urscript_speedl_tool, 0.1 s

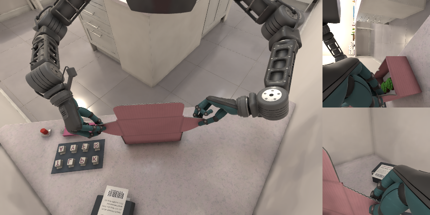R -210 492 245, 61 79 5, 8 1 -100, 0, tips 15 38 124, 25 51 126, 6 51 125, -10 40 62. L 139 499 274, -64 67 -37, 50 0 -87, 1, tips 15 -39 124, 23 -52 125, 6 -57 125, -10 -40 63. Base. Camera 666, 0 83 55, 100 0 0

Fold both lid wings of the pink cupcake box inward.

speedl(in_tool([-0.002, -0.018, -0.002, -0.35, -0.03, 0.33]), a=5) # right
rq_move(255) # right
set_thumb([0.000, 0.000, 0.000]) # right
set_index([0.000, 0.000, 0.000]) # right
set_middle([0.000, 0.000, 0.000]) # right
set_ring([0.000, 0.000, 0.000]) # right
speedl(in_tool([0.005, -0.007, -0.007, -0.10, 0.00, -0.09]), a=5) # left
rq_move(255) # left
set_thumb([0.000, 0.000, 0.000]) # left
set_index([0.000, 0.000, 0.000]) # left
set_middle([0.000, 0.000, 0.000]) # left
set_ring([0.000, 0.000, 0.000]) # left
set_base([0.000, 0.000, 0.00])
